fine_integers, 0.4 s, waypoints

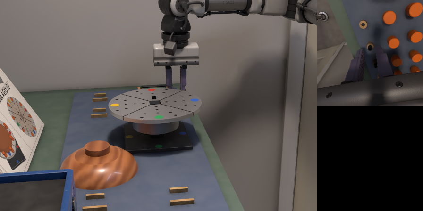R 619 -204 53, 0 1 -100, 100 10 1, 22. Camera 589 959 446, 6 -94 -35, -100 -6 -3
61892,-20367,5347,-21071,-23287,-129,2163

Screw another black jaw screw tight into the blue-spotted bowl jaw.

61924,-20332,3416,-21066,-23298,10,2163
